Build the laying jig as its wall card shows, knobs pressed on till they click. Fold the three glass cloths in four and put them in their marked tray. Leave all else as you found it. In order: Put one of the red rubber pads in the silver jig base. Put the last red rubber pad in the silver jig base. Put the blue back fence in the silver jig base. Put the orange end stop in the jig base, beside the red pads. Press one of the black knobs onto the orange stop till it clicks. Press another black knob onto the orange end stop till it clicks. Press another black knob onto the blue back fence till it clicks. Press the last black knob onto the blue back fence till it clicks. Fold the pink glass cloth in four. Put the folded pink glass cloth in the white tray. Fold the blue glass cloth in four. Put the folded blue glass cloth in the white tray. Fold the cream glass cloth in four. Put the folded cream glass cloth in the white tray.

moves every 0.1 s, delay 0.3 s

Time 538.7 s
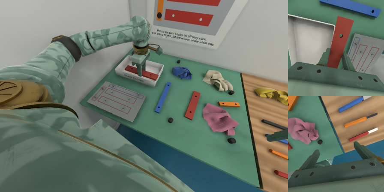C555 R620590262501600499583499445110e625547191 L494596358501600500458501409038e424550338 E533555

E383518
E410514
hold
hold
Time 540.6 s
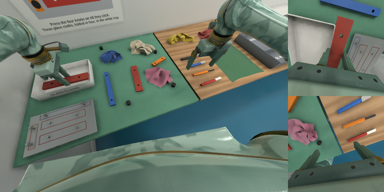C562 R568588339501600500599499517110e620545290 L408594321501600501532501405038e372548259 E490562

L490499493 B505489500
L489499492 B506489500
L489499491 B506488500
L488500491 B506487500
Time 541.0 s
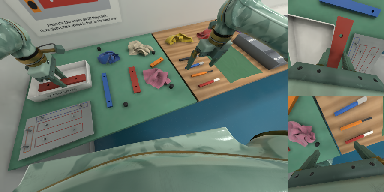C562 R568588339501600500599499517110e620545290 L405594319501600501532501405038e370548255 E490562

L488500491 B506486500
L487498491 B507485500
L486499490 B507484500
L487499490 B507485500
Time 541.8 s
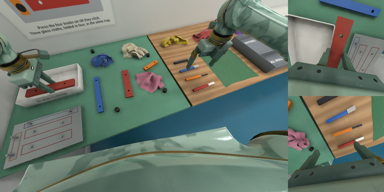C562 R568588339501600500599499517110e620545290 L394594311501600501532501405038e365546245 E490562

L486499490 B507484500
L486499489 B507484500
L487500490 B507485500
L487499490 B507486500
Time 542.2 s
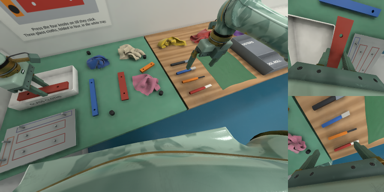C562 R568588339501600500599499517110e620545290 L388594307501600501532501405038e363544238 E490562

L487499490 B507486500
L488499491 B506486500
L489499492 B506487500
L489499492 B506488500
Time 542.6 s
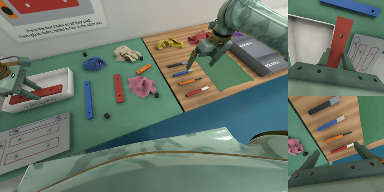C562 R568588339501600500599499517110e620545290 L382594303501600501532501405038e362542233 E490562

L489500492 B506488500
L490500493 B505489500
L492499493 B504490500
L492499494 B504492500
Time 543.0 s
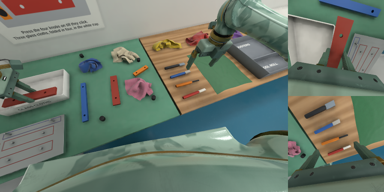C562 R568588339501600500599499517110e620545290 L377594300501600501532501405038e362541228 E490562

L493499495 B504493500
L494499496 B503494500
L496499496 B502494500
L497499496 B502496499
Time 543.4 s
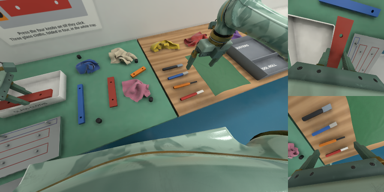C562 R568588339501600500599499517110e620545291 L374594297500600501532501405038e361539225 E490562

B501497500
L498500499
hold
hold
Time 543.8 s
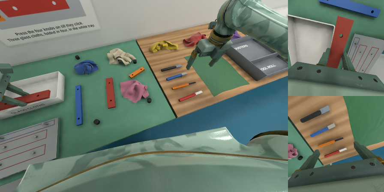C562 R568588339501600500599499517110e620545291 L372594296500600501532501405038e361538224 E490562

hold
L497502493
L493504486
L489507477
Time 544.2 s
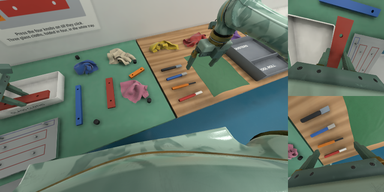C562 R568588339501600500599499517110e621545291 L372594296501600501532501405038e362538224 E490562

L486509471500499500500
L485511468
L485510468
L485510468
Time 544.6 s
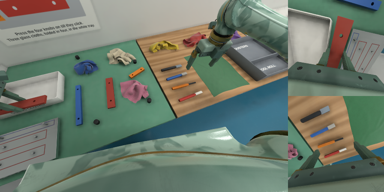C562 R568588339501600500599499517110e621545291 L368597289500600501532501405038e362536218 E490562

L485510468
L487508474499499500500
L491506482
L495503490
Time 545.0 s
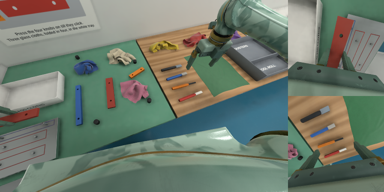C562 R568588339501600500599499517110e621545291 L362601276500600501532501405038e364528206 E490562

hold
hold
hold
L503501496
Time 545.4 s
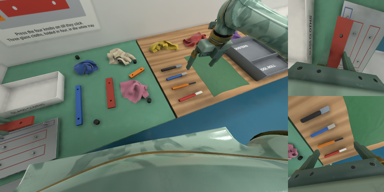C562 R568588339501600500599499517110e621545291 L359604269501600500533500406038e365525201 E490562

L506503491
L509504485500499501500
L510505481
L511506480500499500500
L511507481500499500500e506495487
